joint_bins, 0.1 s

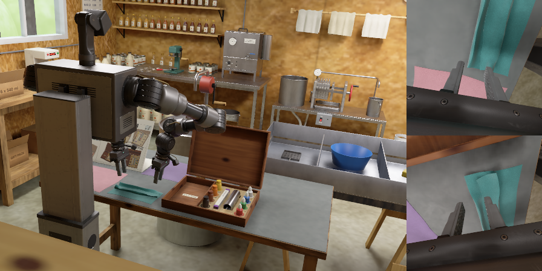R joints 62 35 -103 115 -62 -29 74, 355 -176 81, -1 16 -99, -100 3 2, 36. L joints 68 9 -111 104 -61 -25 88, 356 27 80, -2 -16 -99, -100 3 2, 37. Torso joints 903. Base. Camera -1246 -895 924, 90 28 -32, 31 -95 6

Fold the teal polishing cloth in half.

126 124 127 122 127 127 127 84 126 125 127 120 129 130 124 85 128 128 128 128
